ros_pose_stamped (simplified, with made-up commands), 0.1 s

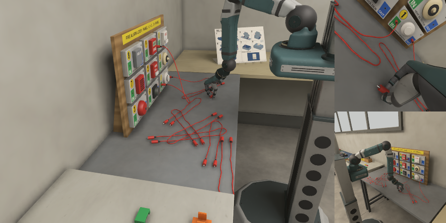R 460 -205 815, -6 -13 -99, 95 -30 -2, 3, tips 14 31 125, 16 56 125, 6 44 71. Base. Camera 155 1236 1442, 34 -83 -45, -93 -36 -4
pose: {position: {x: 0.4596, y: -0.2053, z: 0.8150}, orientation: {x: 0.803, y: 0.592, z: -0.062, w: 0.032}}
gripper: {position: 0.0035}
thumb: {thumb_x: 0.0144, thumb_y: 0.0314, thumb_z: 0.1247}
index: {index_x: 0.0162, index_y: 0.0563, index_z: 0.1248}
middle: {middle_x: 0.0064, middle_y: 0.0435, middle_z: 0.0712}
base: {forward: 0.0000, left: 0.0000, turn_left: 0.000}

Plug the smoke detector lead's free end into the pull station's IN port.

pose: {position: {x: 0.4630, y: -0.2075, z: 0.8138}, orientation: {x: 0.856, y: 0.517, z: -0.012, w: -0.003}}
gripper: {position: 0.0000}
thumb: {thumb_x: 0.0153, thumb_y: 0.0350, thumb_z: 0.1236}
index: {index_x: 0.0163, index_y: 0.0557, index_z: 0.1247}
middle: {middle_x: 0.0063, middle_y: 0.0431, middle_z: 0.0715}
base: {forward: 0.0001, left: 0.0000, turn_left: 0.000}
